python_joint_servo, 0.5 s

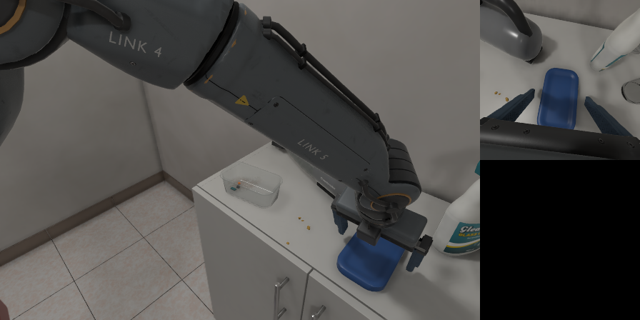R joints 27 35 95 27 31 -53, 741 -275 37, 43 4 -90, 9 -100 0, 128. Torso joints 526. Camera 289 -391 519, 54 63 -56, 74 -67 -4
arm.servo_j([0.477, 0.615, 1.662, 0.469, 0.534, -0.932])
arm.gripper.move(0.128)
torso.move(0.526)

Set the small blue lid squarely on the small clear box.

arm.servo_j([0.476, 0.644, 1.665, 0.494, 0.505, -0.960])
